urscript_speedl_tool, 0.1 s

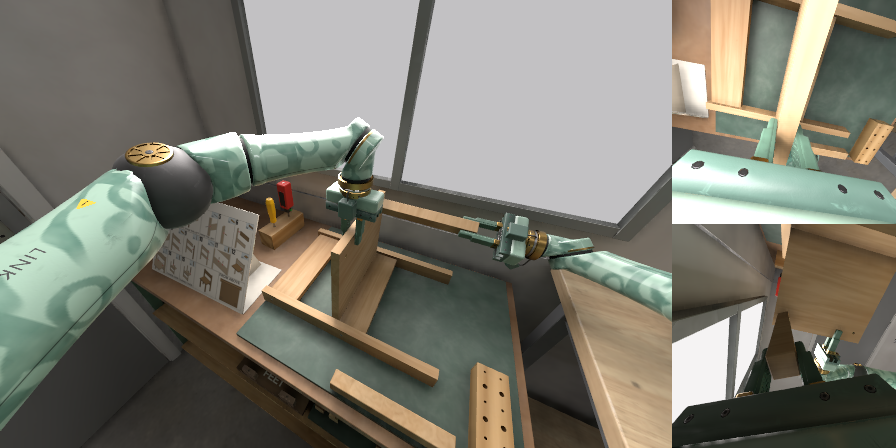R 331 346 454, -89 0 46, -42 44 -79, 32. L 37 334 402, -1 100 -1, 89 0 -46, 20. Base. Head 3 36. Camera 608, 0 59 80, 100 0 0

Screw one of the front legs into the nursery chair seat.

speedl(in_tool([0.000, 0.000, 0.000, 0.00, 0.00, 2.14]), a=5) # right
rq_move(205) # right
speedl(in_tool([0.000, 0.000, 0.000, 0.00, 0.00, 0.00]), a=5) # left
rq_move(255) # left
set_base([0.000, 0.000, 0.00])
set_head([0.00, 0.00])
